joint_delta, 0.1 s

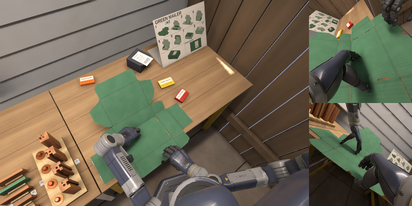R joints -87 -7 4 90 -63 -56 80, 276 136 38, 40 21 -89, 79 41 46, 40, tips 15 21 124, 21 74 125, 4 77 125, -12 78 122, -28 80 109. L joints 75 16 -53 83 49 -86 -80, 408 291 16, 0 0 -100, -55 83 0, 96, tips 15 12 123, 21 -105 124, 5 -107 124, -13 -107 122, -27 -103 103. Torso joints 681. Base. Camera 125 315 896, 47 -20 -86, -28 -96 7

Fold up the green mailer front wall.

R497497496476457508548507t500495500i500504500m500501500r500500500l500500500 L492503495489489507508500t500500500i500500500m499501502l500498500 T499 B500500500
